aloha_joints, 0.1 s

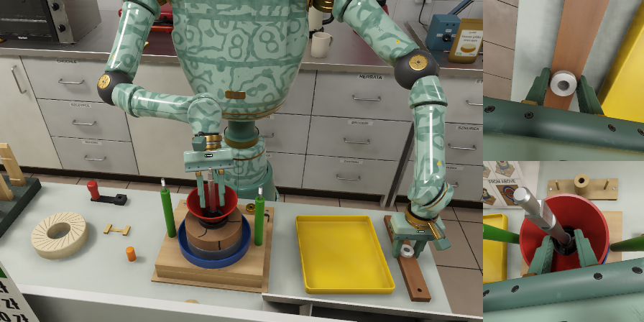R joints 46 17 -71 97 41 -90 85, 495 -9 182, 60 15 -79, 25 -97 0, 33. L joints 61 45 -105 45 116 -55 19, 453 477 16, 1 1 -100, 8 -100 -1, 40. Torso joints 466. Base. Camera 1104 135 790, -78 -10 -62, -12 99 0
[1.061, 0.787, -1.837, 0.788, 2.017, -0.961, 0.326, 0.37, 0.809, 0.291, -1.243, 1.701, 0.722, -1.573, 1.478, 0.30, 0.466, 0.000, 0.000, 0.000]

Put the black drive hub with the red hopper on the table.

[1.049, 0.775, -1.826, 0.763, 2.033, -0.962, 0.303, 0.28, 0.812, 0.277, -1.252, 1.647, 0.699, -1.519, 1.453, 0.30, 0.465, 0.000, 0.000, 0.000]
